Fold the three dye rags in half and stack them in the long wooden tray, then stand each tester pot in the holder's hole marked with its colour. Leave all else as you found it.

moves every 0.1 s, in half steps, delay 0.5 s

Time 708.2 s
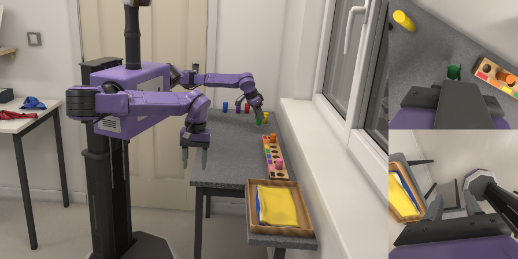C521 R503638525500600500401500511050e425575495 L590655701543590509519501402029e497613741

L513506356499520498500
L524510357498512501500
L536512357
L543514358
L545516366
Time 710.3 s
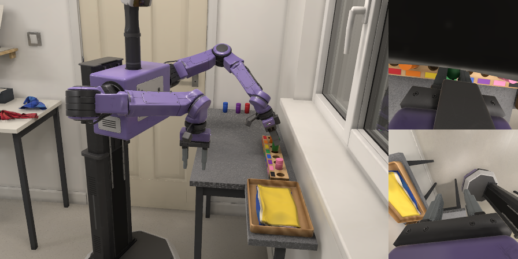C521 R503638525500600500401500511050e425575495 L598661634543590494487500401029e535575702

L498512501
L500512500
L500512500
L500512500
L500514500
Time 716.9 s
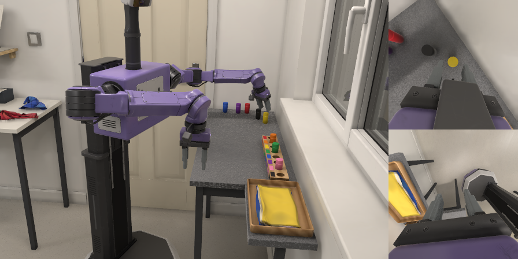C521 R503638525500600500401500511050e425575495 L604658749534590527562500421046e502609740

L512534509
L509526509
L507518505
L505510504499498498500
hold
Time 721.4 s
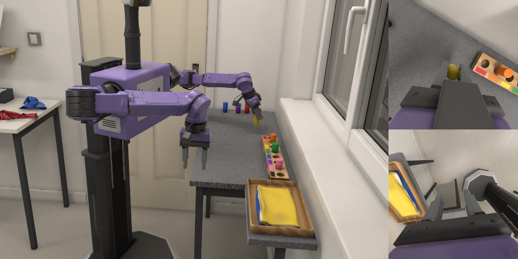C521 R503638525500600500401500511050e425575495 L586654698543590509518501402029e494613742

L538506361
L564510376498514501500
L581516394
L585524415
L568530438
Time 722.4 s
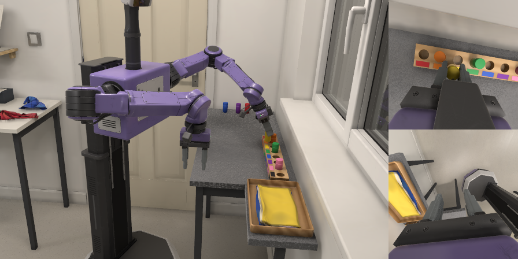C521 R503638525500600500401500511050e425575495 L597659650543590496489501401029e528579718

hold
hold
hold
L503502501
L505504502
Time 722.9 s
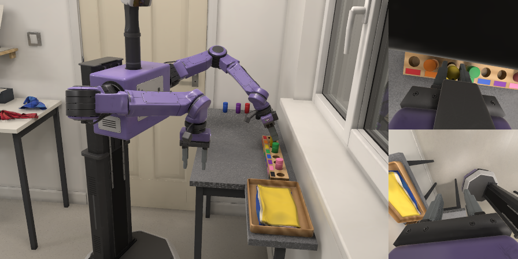C521 R503638525500600500401500511050e425575495 L599661648544590495489500401029e530578714

L505506502
L504508503
L503508501
L500510500
L500512500
L500514500
L500514500
L500512500
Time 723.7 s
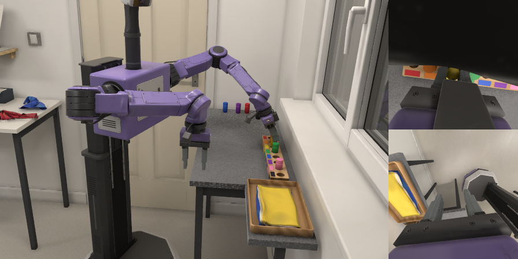C521 R503638525500600500401500511050e425575495 L599662648544590495489500401029e531579713

L500512500
L498512501
L498514501
L498514501
L500514500
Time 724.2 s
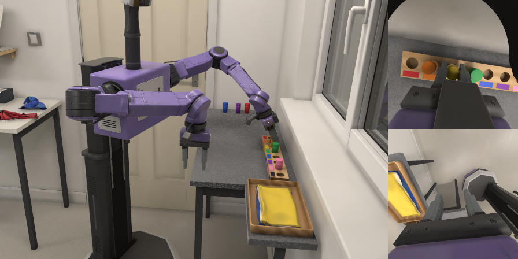C521 R503638525500600500401500511050e425575495 L600664648544590496489500401029e531579713

L500512500
L500510500
L500500500
hold
hold
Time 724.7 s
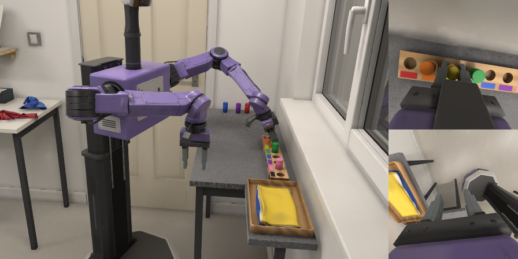C521 R503638525500600500401500511050e425575495 L599667648544590496489500401029e532580712

hold
hold
hold
L500500500500500500510
hold
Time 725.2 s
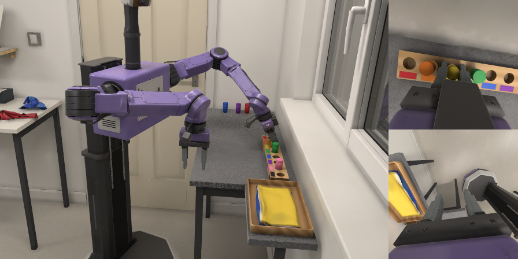C521 R503638525500600500401500511050e425575495 L599667648544590496489500401029e532580712

hold
hold
hold
hold
L496490500
L489478501
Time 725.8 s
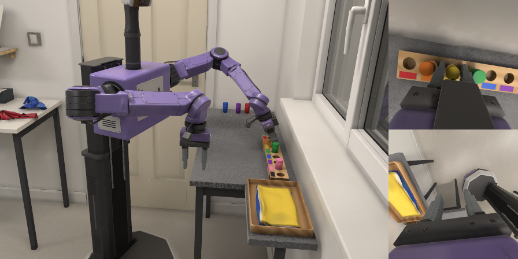C521 R503638525500600500401500511050e425575495 L599667648544590495489500401039e532580712

L476452506500498500500
L464434517500496500500
L456432554500488500500
L454444591500478500500
L452460624500470500500
L451472641501464502500
L449480644501464502500
L447484641501464502500e382680580
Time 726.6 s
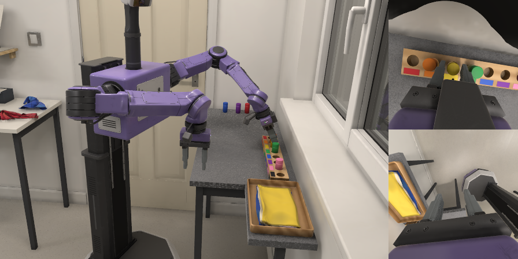C521 R503638525500600500401500511050e425575495 L596661649544590496490500400039e528578717

L446488639498464501500e379680555
L447490645501462502500e381652533
L447492654501460502500e382614521
L448494659503460501500e387584514
L448498659503462501500
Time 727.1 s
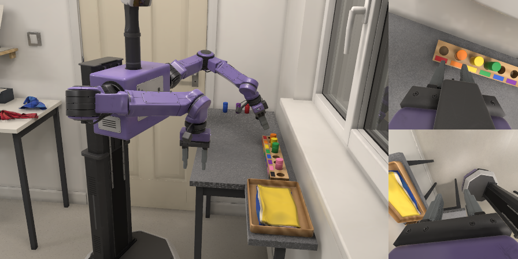C521 R503638525500600500401500511050e425575495 L588653673544590504509500400039e509597737

L448500659503462501500e397532511
L450502659503462501500e402508513
L452502658503462501500e408492511
L452502658503460501500e416486509
L454504657503460501500e422472511
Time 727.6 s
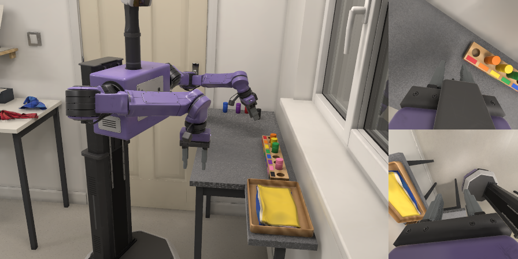C521 R503638525500600500401500511050e425575495 L578651701542590513533499406039e488620742

L454506657503462501500e432464510
L454506657503462501500e440454510
L455504655501462502500
L455506655500462500500e456468503
L455506652500462500500e462474502
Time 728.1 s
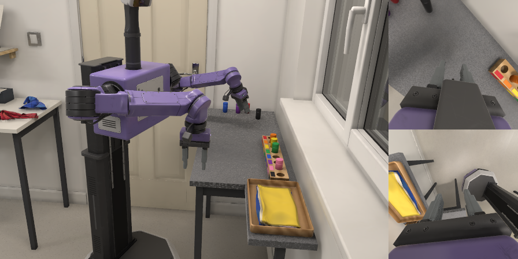C521 R503638525500600500401500511050e425575495 L570651727538590522552499415039e471621743

L455508652502462499500
L457510651502462499500
L457512651502464499500
L460514640502466499500
L464514627501470502500
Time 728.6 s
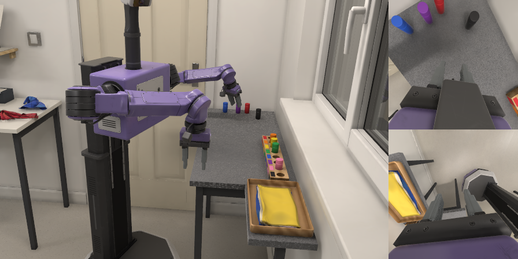C521 R503638525500600500401500511050e425575495 L562653755531590531571500430039e461614745

L473512597501476502500
L481508570501482502500
L490504540
L495502521502494499500
hold
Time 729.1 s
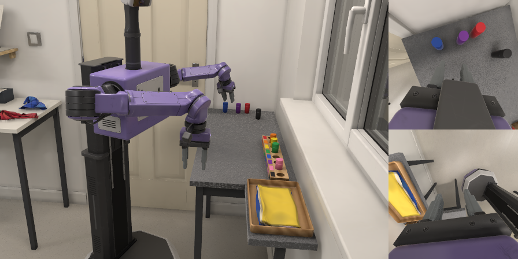C521 R503638525500600500401500511050e425575495 L553655785522590538586500449039e460613745

L499500503
hold
hold
L500502500500500500507
L501508502
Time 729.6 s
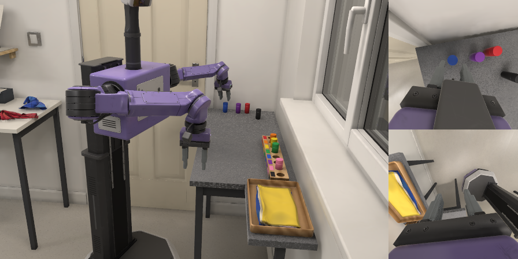C521 R503638525500600500401500511050e425575495 L551656794519590539590500456039e461612745

L501516506
L503524510
L505532513500502500500
L506536515
L506542515
L507542517
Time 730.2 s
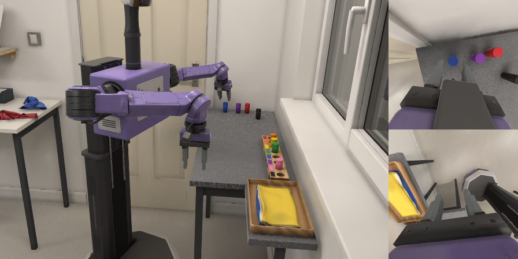C521 R503638525500600500401500511050e425575495 L551657794519590540590500457046e461613745

L506540515e514518497
L506536515e514518497
L506528511e511516496
L504520507
hold
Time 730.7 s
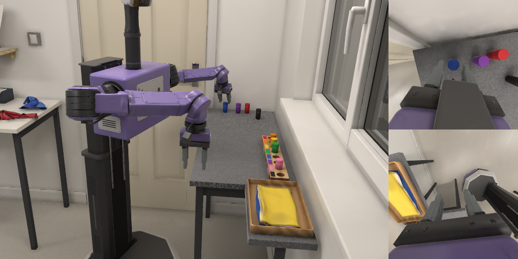C521 R503638525500600500401500511050e425575495 L552663797519590540590500456046e463615745

hold
hold
hold
L500500500500500500496
hold
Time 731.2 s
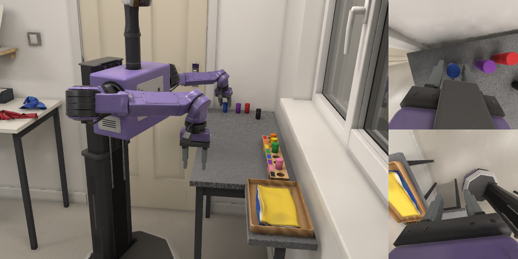C521 R503638525500600500401500511050e425575495 L553669799519590540590500456046e465617744

L500500500500500500496
hold
L500500500500500500496
hold
L500500500500500500496
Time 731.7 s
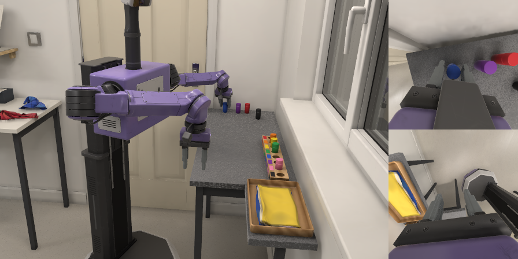C521 R503638525500600500401500511050e425575495 L553669799519590540590500456038e465618744

hold
L500500500500500500496
hold
L500500500500500500496
hold
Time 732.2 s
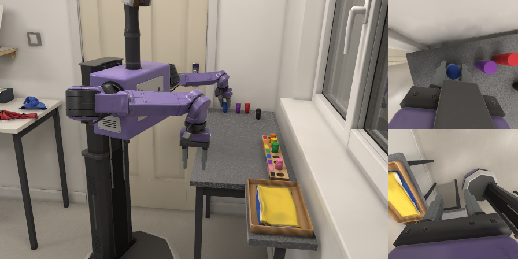C521 R503638525500600500401500511050e425575495 L553669799519590540590500456029e465618744

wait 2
L499490498
L498476492
L495454478500504500500
L493436458500510500500
L499432428500516500500e462462505
L505442397500522500500
L515460373498528501500
L519476360498530501500
L522488353498532501500
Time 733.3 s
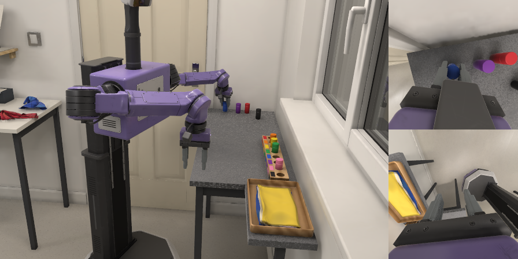C521 R503638525500600500401500511050e425575495 L553666798520590539589500455029e463616744

L523494351498532501500
L523494351498532501500
L523492351500534500500
L520490350500534500500
L519488348500536500500e518500504
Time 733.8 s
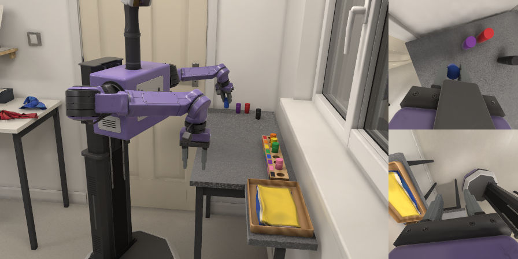C521 R503638525500600500401500511050e425575495 L554656778525590536582500442029e457611745

L515488348498536501500
L515488348497538499500
L512490347497538499500
L511490348498538501500
L508492348498538501500
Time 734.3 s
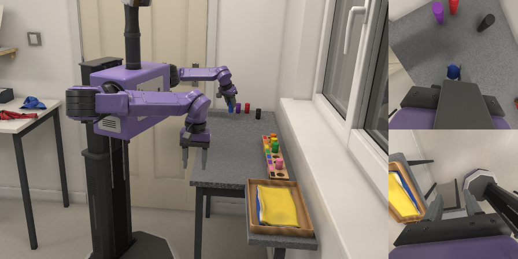C521 R503638525500600500401500511050e425575495 L559655751532590531568501427029e458609745

L509492349500538500500
L509492349500540500500
L509494349500540500500
L511494348498540501500
L512496350498538501500
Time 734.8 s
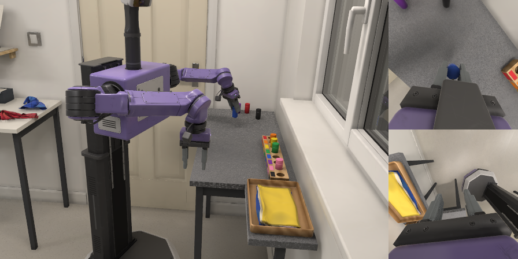C521 R503638525500600500401500511050e425575495 L561653720539590521547500412029e465608746

L513496349498538501500
L516498350500536500500
L520498350499536498500
L523500351499534498500
L529500352497532499500
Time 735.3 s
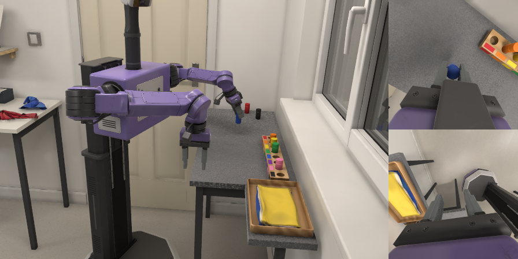C521 R503638525500600500401500511050e425575495 L563652692542590511523500403029e481605746

L534504354498532501500
L542506356498528501500
L549508359500526500500
L560512364499520498500
L570514370499516498500
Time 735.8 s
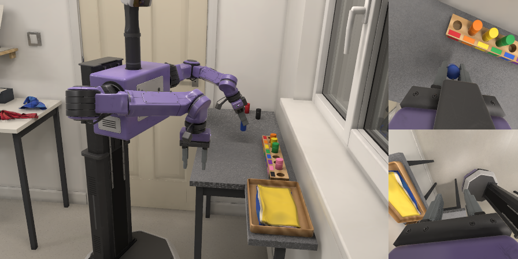C521 R503638525500600500401500511050e425575495 L567652667544590502503501400029e505598739

L585516381
L596518393497506499500
L599522410
L594524426
L571528447
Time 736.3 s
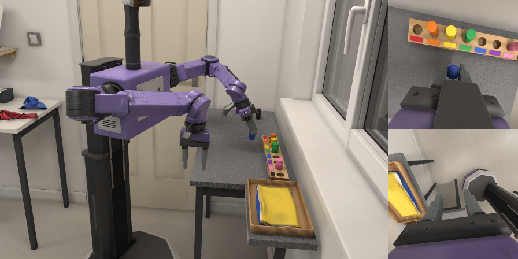C521 R503638525500600500401500511050e425575495 L575653641543590495487501401029e527590721

L548528467
L525520484
hold
hold
hold
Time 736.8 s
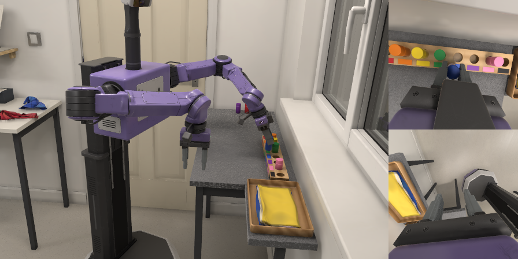C521 R503638525500600500401500511050e425575495 L591657623543590493483500401029e538589702

hold
hold
L503502501
L504504503
L504506503
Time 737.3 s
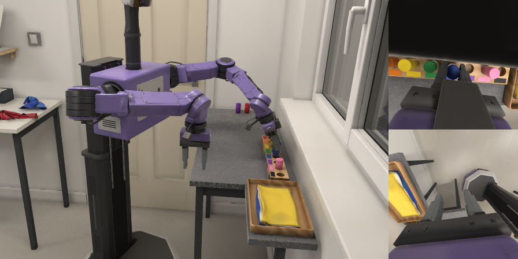C521 R503638525500600500401500511050e425575495 L596660620543590492483500401029e540590699

L503508501
L500510500
L500512500
L500514500
L500514500
L500514500
L500512500
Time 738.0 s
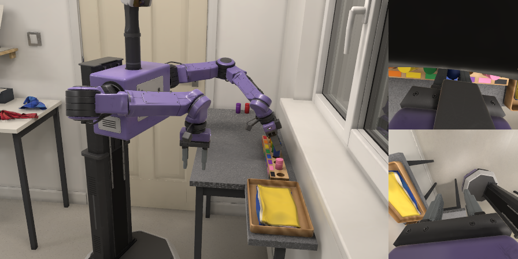C521 R503638525500600500401500511050e425575495 L596661620543590492483500401029e540590699

L500512500
L498512501
L498512501
L498512501
L500514500
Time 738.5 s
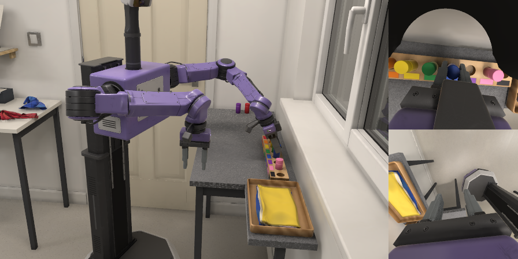C521 R503638525500600500401500511050e425575495 L596664620543590492483500401029e540591698

L500514500
L500514500
L500512500
hold
L500500500
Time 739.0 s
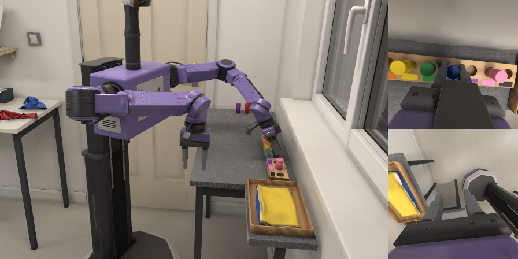C521 R503638525500600500401500511050e425575495 L596666620543590492483500401029e540592698

hold
hold
hold
hold
hold
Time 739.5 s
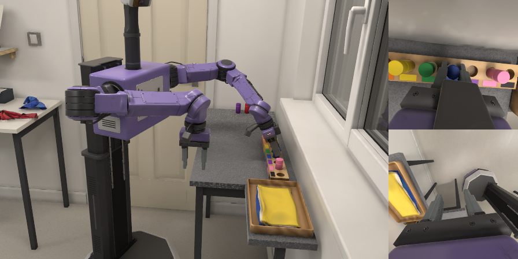C521 R503638525500600500401500511050e425575495 L596667620544589492483500401029e540592698

L501500502500500500510
hold
hold
hold
hold
hold
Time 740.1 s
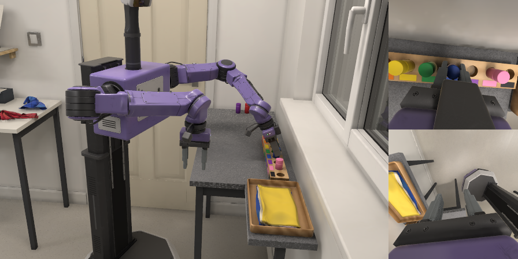C521 R503638525500600500401500511050e425575495 L596667620543590492483500401029e540592698

L496490500
L488478502
L476452506
L464434517
L460434552501494502500
L459446591503486501500
L463464625503480501500
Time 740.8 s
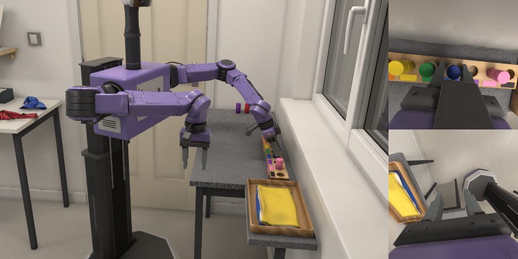C521 R503638525500600500401500511050e425575495 L596666620543590492483500401039e540592698

L466474642503476501500
L470480649501476502500
L473484651500474500500
L474486653500474500500
L477488654500474500500
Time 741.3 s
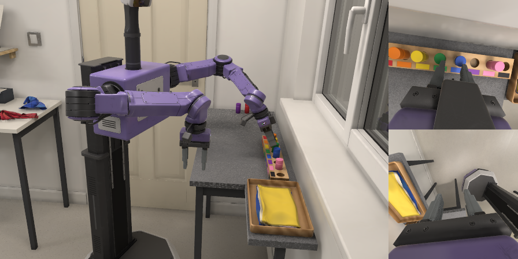C521 R503638525500600500401500511050e425575495 L589655633544590496489500401039e535587709

L478490656501474502500
L480492655501474502500
L482494655501472502500
L482496655503472501500e395550553
L483496657502472499500
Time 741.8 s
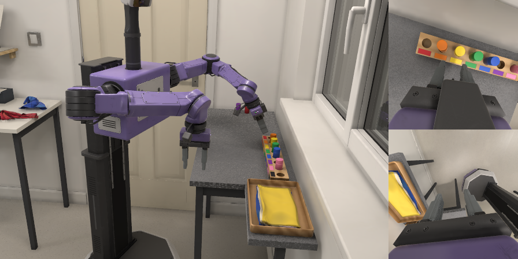C521 R503638525500600500401500511050e425575495 L585652658544590501503500400039e519592730

L483498657503472501500
L484500659502472499500
L484502659501474502500
L484504659500474500500
L483504657500474500500
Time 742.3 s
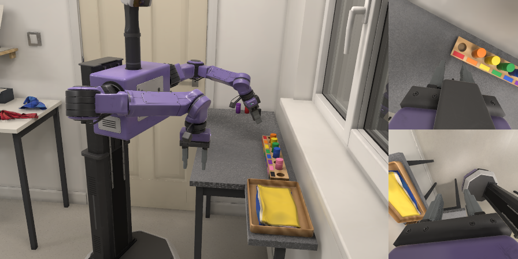C521 R503638525500600500401500511050e425575495 L581651686543590508520500402039e499602742

L482504655502472499500
L481506654503472501500
L481506654503472501500
L482506655500474500500
L482506655500474500500
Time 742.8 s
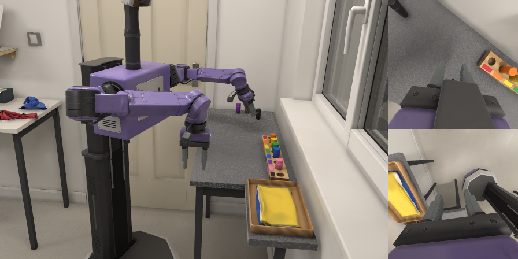C521 R503638525500600500401500511050e425575495 L578651718541590516537500407039e482608746

L482506655500474500500
L481508654502474499500
L481510654502474499500
L483510653502474499500
L484512650502474499500
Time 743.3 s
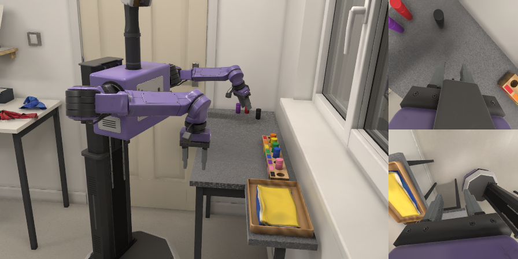C521 R503638525500600500401500511050e425575495 L576652744538590522551500414039e473610746

L486512642500476500500
L488512628502478499500
L490508599500482500500e524506498
L493506570e520506498
L497502540503492501500
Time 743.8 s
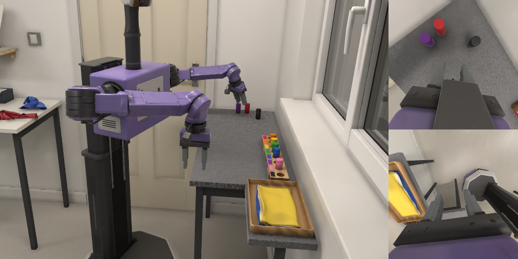C521 R503638525500600500401500511050e425575495 L572654775533590529566500425039e471611746

hold
hold
hold
L500500500500500500500
hold
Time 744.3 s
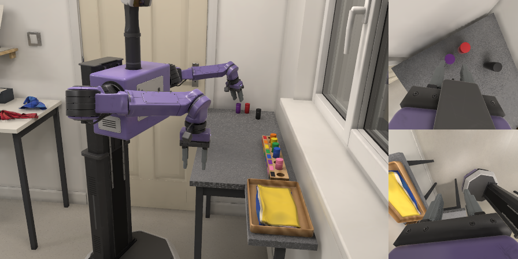C521 R503638525500600500401500511050e425575495 L571656791530590532573500431039e475611746

L500500500500500500503
L500504500
L501508502
L502516504499498498500
L502524508497496499500
L505532509497494499500
